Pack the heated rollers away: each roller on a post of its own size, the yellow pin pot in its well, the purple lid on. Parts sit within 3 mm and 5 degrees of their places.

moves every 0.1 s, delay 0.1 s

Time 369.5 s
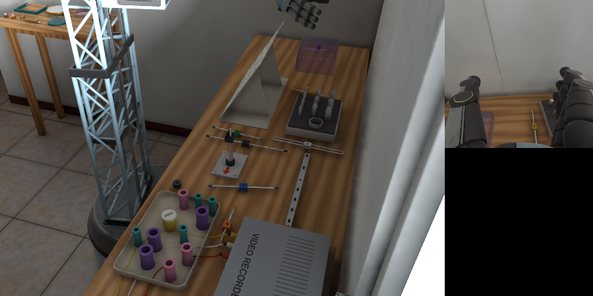C538 R594650666590525465462507408152t500408676i530590678m500590678r470590678e507520699

hold
Ri500503499r500503499
Ri500513494r500513494
Ri500520490r500520490
Ri500528483r500528483
Ri500522485r500522485
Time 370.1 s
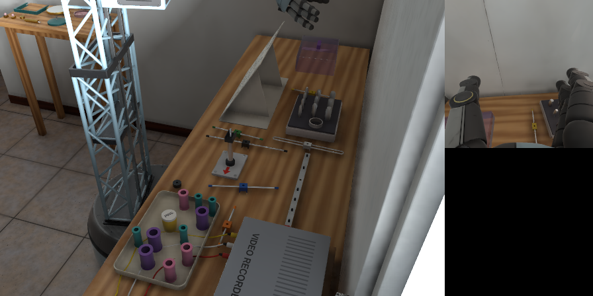C538 R594650666590525465462507408152t500408676i530606671m500590678r470606671e507520699

Ri500512491r500512491
Ri500506495r500506495
Ri500503497r500503497
hold
R500500496502501500500t500504500m500497500
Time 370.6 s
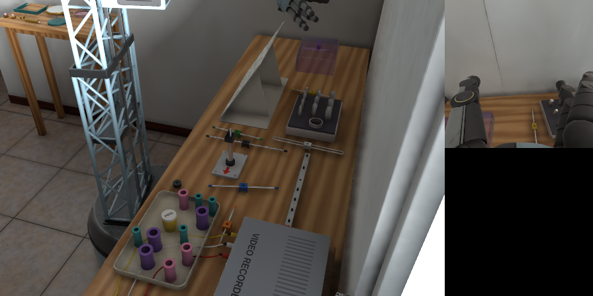C538 R594650666590525465462507408152t500407676i530623659m500590678r470623659e507520699

R499499491505503500500t500507500m500493500
R498498483511505499500t500510500m500490500
R498498473516508498500t500510499m500490499
R497498463521512498500t500510499m500490499
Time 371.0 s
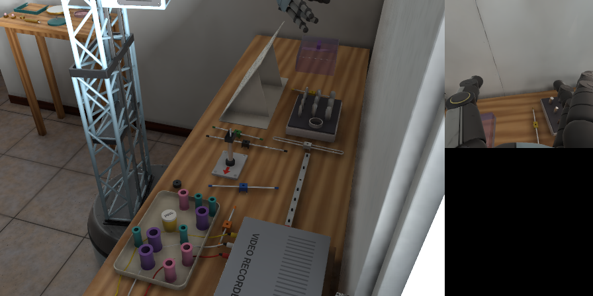C538 R594649663589527463458515410145t500414676i530621660m500583679r470621660e508517696

R496498456526516497500t500508500m500490500
R494497452528518495500t500507500m500490500
R493498450527519494500t500506500m500489500
R492498450526521494500t500507500m500489500
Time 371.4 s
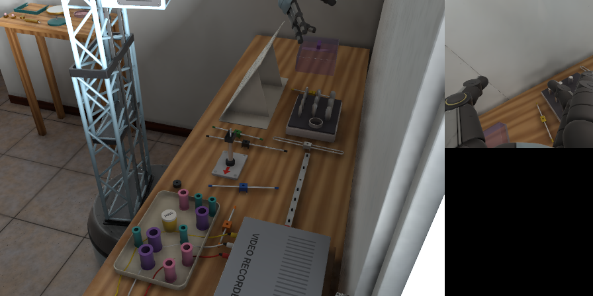C538 R592649645582537456443547433122t500425676i530621660m500570678r470621660e515509682

R491499450526522494500t500507500m500489500
R490499451525522493500t500508500m500488500
R489499451524523492500t500508500m500488500
R489499452523523491500t500509500m500488500
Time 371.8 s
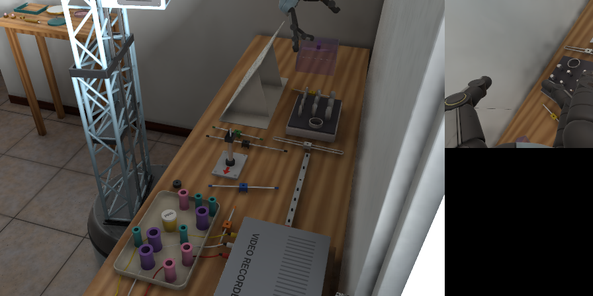C538 R588649623571548448434572476101t500432676i530621660m500556678r470621660e521501663

R489500452523524491500t500509499m500489500
R487501453522524491500t500509499m500495500
R487500453521525491500t500509500m500495500
R486501454521525491500t500509500
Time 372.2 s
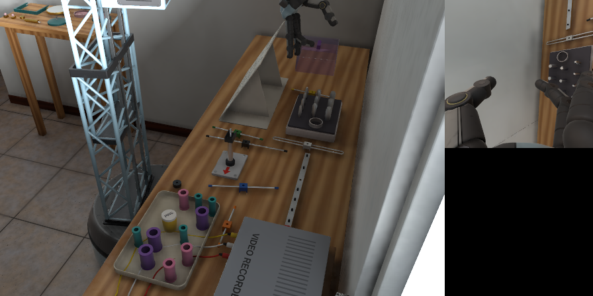C538 R583649603559558444445580525079t500442676i530621660m500544678r470621660e523494644

R486502454521526491500t500510500
R485502454520527491500t500501500
R484502454519527491500t500506499i500502498m500488498r500502498
R483503455518527491500t500502500i500504497m500499500r500504497
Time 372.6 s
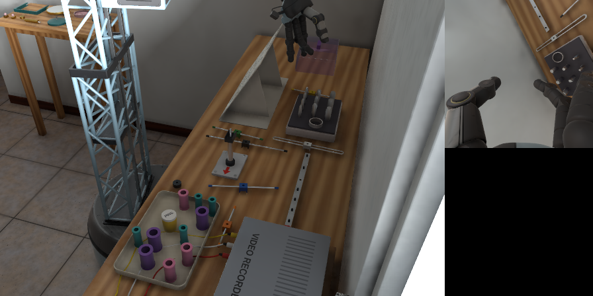C538 R577650583545568443475571565067t500451676i530621660m500541678r470621660e522489625

R483503456517528492500t500505500m500502500
R482504456517528492500t500502500m500502500
R481504456516529492500t500504500m500503500
R480504455515529492500
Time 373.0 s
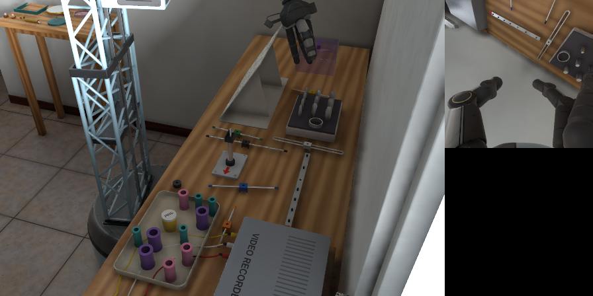C538 R570652564531578446515552584062t500454676i530624658m500539678r470624658e519485606

R480505456515530493500
R479506457514530493500
R479507457513531493500
R478507457511531493500
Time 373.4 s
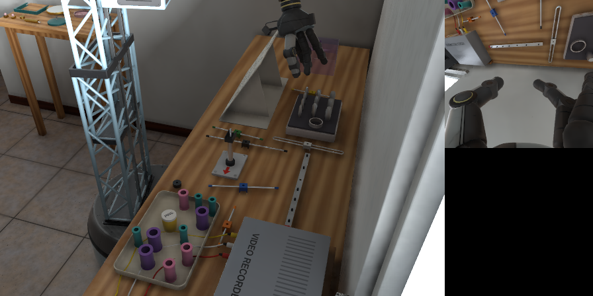C538 R561654545518587453557530577061t500456676i530625657m500541678r470625657e514484591

R477508459510530494500
R477508460509530495500
R477508462509529495500
R476508463508529494500
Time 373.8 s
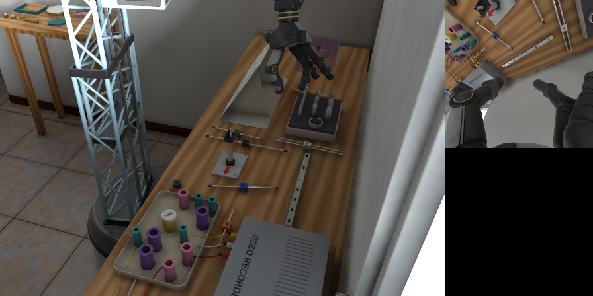C538 R551657527507592461588513546061t500457676i530625657m500541678r470625657e512486578

R474509462506530494500
R473511462506531495500e483510459
R472512460505532495500e483512460
R470513459504533494500e482512462
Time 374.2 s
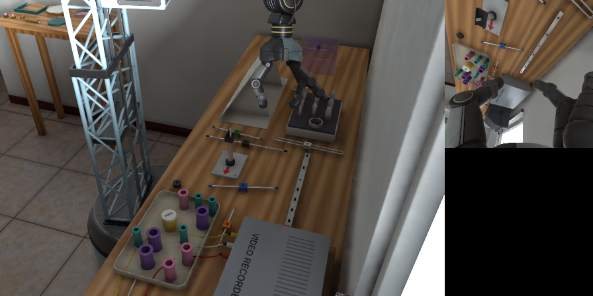C538 R540662511499595470600502503061t500457676i530625657m500541678r470625657e505489560

R468514460503533493500e482513465
R467514462502533493500e483513468
R466515463501533493500e485514471
R466516463500533492500e487514474
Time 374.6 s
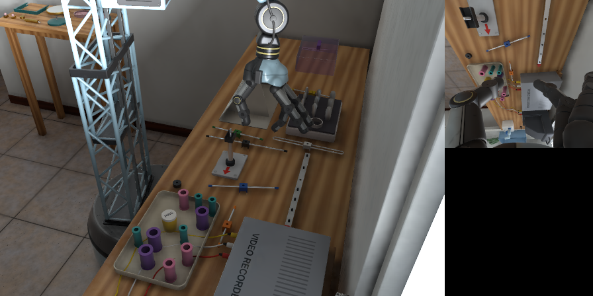C538 R527668494494597477589494455061t500457676i530625657m500541678r470625657e497495545

R464517463499533492500e489515476
R463517465498533491500e488515477
R463518467497532490500e486515477
R462519468497532489500
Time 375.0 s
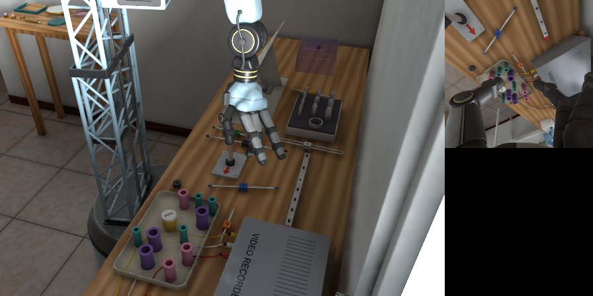C538 R512675478495598479555485418061t500457676i530625657m500541678r470625657e491502533

R460520469497532489500
R460520470496531488500
R460521472496531487500
R458522473496531486500
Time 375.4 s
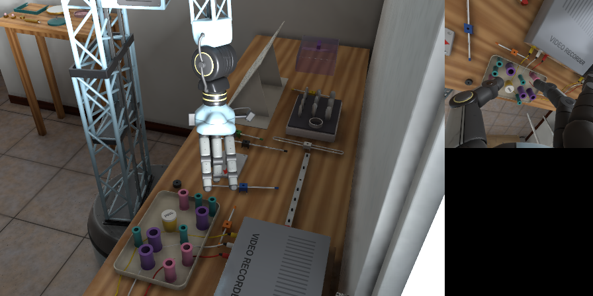C538 R496684464500597476507476403061t500457676i530625657m500541678r470625657e483509522

R457523474496530484500
R458524476496529483500
R458524478496528483500e445524471
R459524480497527483500e446525475
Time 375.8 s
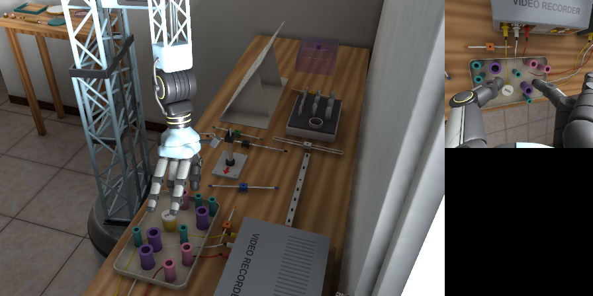C538 R478694452509595469458476413061t500457676i530625657m500541678r470625657e464518509

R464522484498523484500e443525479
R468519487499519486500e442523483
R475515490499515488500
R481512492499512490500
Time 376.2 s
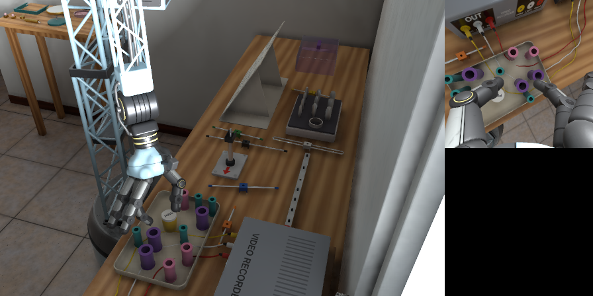C538 R462703444518591462426487434061t500457676i530625657m500541678r470625657e441528500

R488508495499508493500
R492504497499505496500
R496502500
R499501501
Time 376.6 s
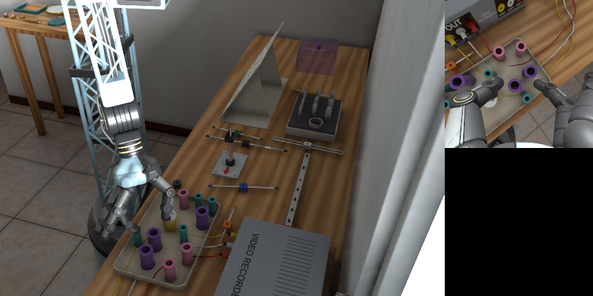C538 R456707441522588459416495445061t500457676i530625657m500541678r470625657e428534497

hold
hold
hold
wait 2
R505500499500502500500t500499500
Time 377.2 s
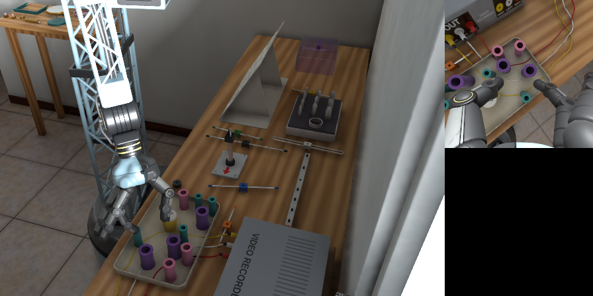C538 R456707441522588458416495446061t500457676i530625657m500541678r470625657e427534497

R512501497500505500500
R521502495500510500500
R526503493500515500500
R527503493500515500500
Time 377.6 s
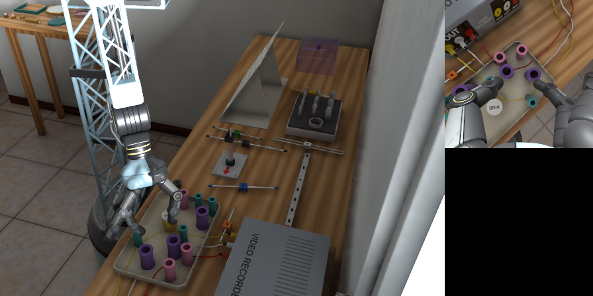C538 R462708440518588457411496455061t500456676i530625657m500541678r470625657e435534497

R524504494500513500500
R516505496500508501500
R509505497499504501500
R503503499
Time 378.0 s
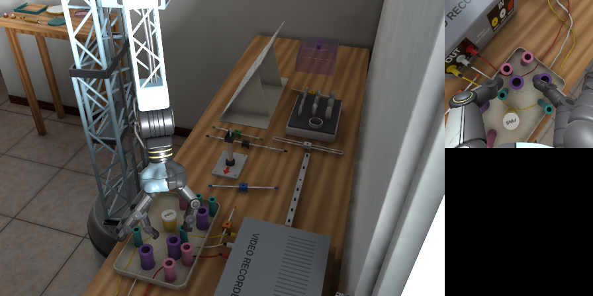C538 R470710438511588454405496469061t500456676i530625657m500541678r470625657e454536498

R501501501500500500500
hold
hold
R500500500
hold
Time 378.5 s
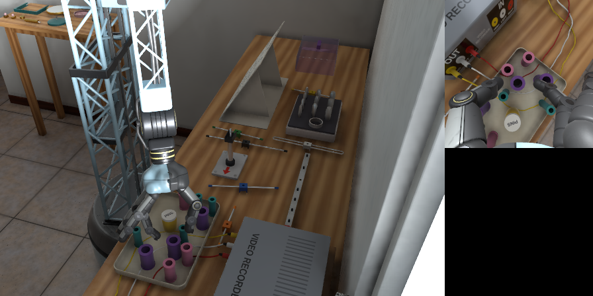C538 R471711438511588454405496470061t500456676i530625657m500541678r470625657e456537498

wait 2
R500506501t500503500m500497500
R500512501t500507500m500494500
R500517500t500510500m500490500
R500517499t500512500m500489500
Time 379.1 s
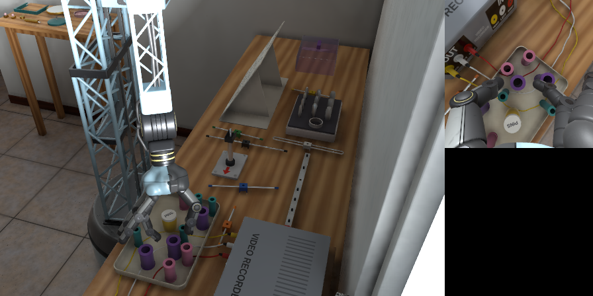C538 R471713438511588454405496470057t500458676i530625657m500538678r470625657e456540498

R500514501t500512500m500489500
R500508500t500508500m500494500
R500504500t500503499i500498501m500496499r500498501
Rt500504499i500493506m500492498r500493506
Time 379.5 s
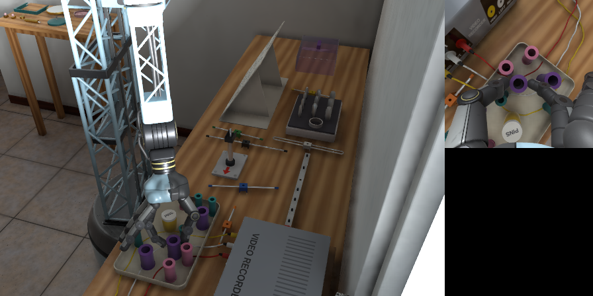C538 R471719438511588454405496470034t500470676i530625657m500527678r470625657e456545496

Rt500506498i500493506m500489497r500493506
Ri500492506r500492506
Rt500507498i500492506m500489497r500492506
Ri500492506r500492506
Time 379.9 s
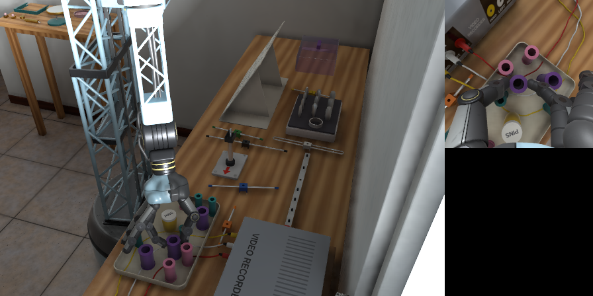C538 R471719438511588454405496470032t500471675i530617663m500526677r470617663e456545496

Ri500492505r500492505
R500496500i500492505r500492505
R500490500i500492505r500492505
R500480500i500492505r500492505e503481506
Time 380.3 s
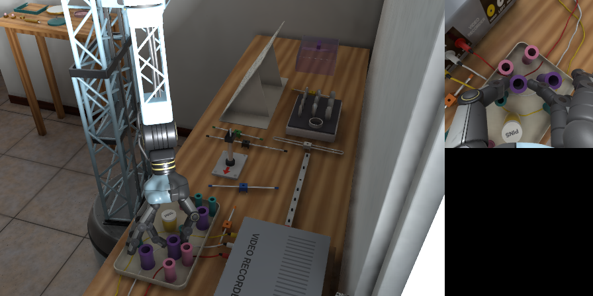C538 R471719438511588454405496470031t500471675i530607670m500525677r470607670e456545496

R500472501i500492504r500492504
R500461501500499500500
R500453500500497500500
R500447499500496500500i500497501r500497501
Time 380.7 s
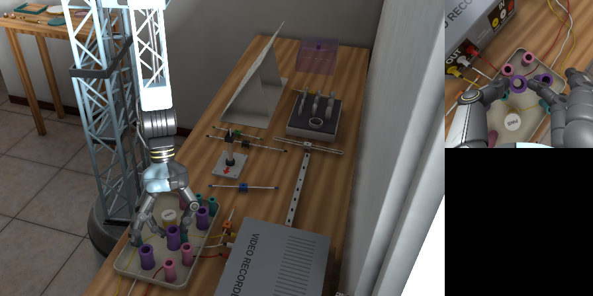C538 R471707438511588454405496469031t500471675i530598675m500525677r470598675e456534499

R502444500500495500500
R503443500501495500500
R503443499501495500500
R504443499500494500500
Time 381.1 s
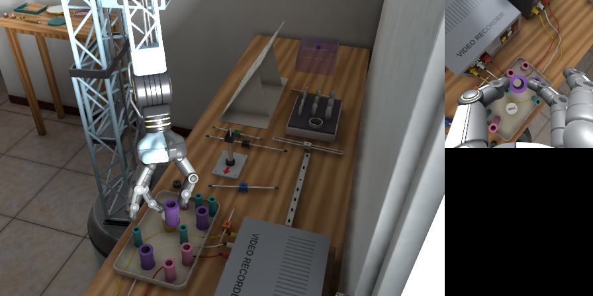C538 R472684438514588455407496463031t500471675i530595676m500525677r470595676e450514508

R505444499500494500500
R508444498501494500500
R509444497501494500500
R512444497500494500500
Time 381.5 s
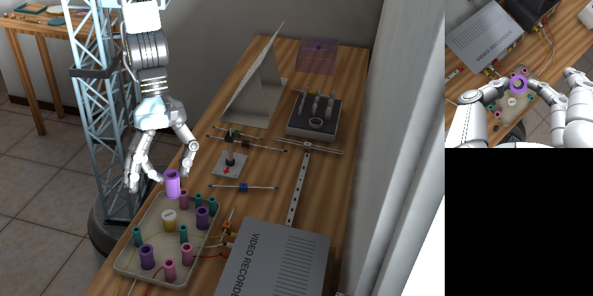C538 R474660437517588456411495455031t500471675i530595676m500525677r470595676e443496519

R514445497500494500500
R519447497500494500500
R522449496501494499500
R528452494501493499500e489484517
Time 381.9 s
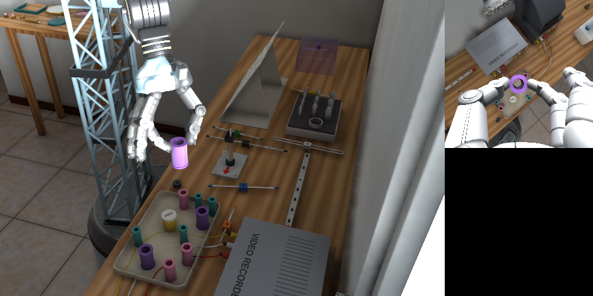C538 R480636436521588457415495448031t500471675i530595676m500525677r470595676e438483531

R533456492500493500500e495489512
R542466491500493500500e505496506
R549476491500493500500e513502499
R554487492500493500500
